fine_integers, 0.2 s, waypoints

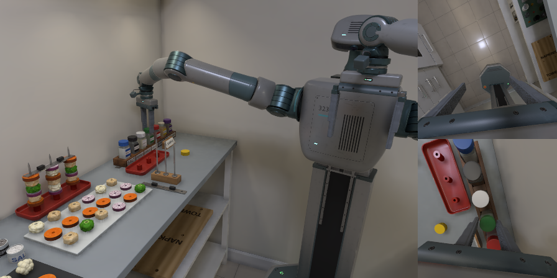R 181 -911 109, 0 0 -100, -13 -99 0, 51. L 349 94 329, 0 0 -100, 0 -100 0, 128. Base. Camera 1161 207 563, -76 -56 -32, -60 80 2
18124,-91081,10946,-31334,2113,2,5074,34917,9430,32914,-31409,3,38,12800,0,0,0

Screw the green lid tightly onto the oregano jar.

18122,-91091,10910,-31406,362,-9,5074,34935,9408,32914,-31416,2,36,12800,-4,3,0
